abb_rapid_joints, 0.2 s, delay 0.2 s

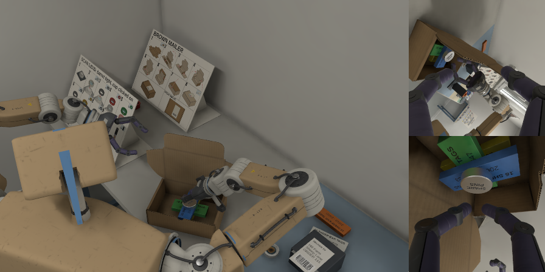R joints 112 39 -121 117 -26 -3 11, 431 -95 903, 29 60 -75, -90 43 0, 13, tips 0 -15 146, 0 14 147. L joints 114 46 -118 97 -11 31 -61, 492 103 1029, 19 -86 -47, 58 -29 76, 65, tips 0 41 146, 0 -40 147. Torso joints 429. Base. Camera -477 -460 1983, 72 25 -65, 32 -95 0
T_ROB_R: MoveAbsJ [111.6,39.5,-120.8,117.3,-26.2,-3.5,10.7], vmax, fine, tool0;
T_ROB_R: g_MoveTo 12.5;
T_ROB_R: Set_thumb [0.0,-15.0,146.0];
T_ROB_R: Set_index [0.0,14.1,146.6];
T_ROB_L: MoveAbsJ [113.5,45.5,-117.7,96.7,-11.0,30.9,-61.0], vmax, fine, tool0;
T_ROB_L: g_MoveTo 64.8;
T_ROB_L: Set_thumb [0.0,40.9,145.9];
T_ROB_L: Set_index [0.0,-40.5,146.6];
Set_torso [429.5];
Set_base [0.0,0.0,0.0];

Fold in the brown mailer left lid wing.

T_ROB_R: MoveAbsJ [109.9,38.7,-123.0,116.6,-23.2,-5.0,9.7], vmax, fine, tool0;
T_ROB_R: g_MoveTo 13.0;
T_ROB_R: Set_thumb [0.0,-14.8,146.2];
T_ROB_R: Set_index [0.0,14.7,146.3];
T_ROB_L: MoveAbsJ [112.2,41.9,-116.2,96.1,-10.6,28.0,-59.4], vmax, fine, tool0;
T_ROB_L: Set_thumb [0.0,41.1,145.9];
T_ROB_L: Set_index [0.0,-40.8,146.7];
Set_base [-0.2,-0.2,0.0];
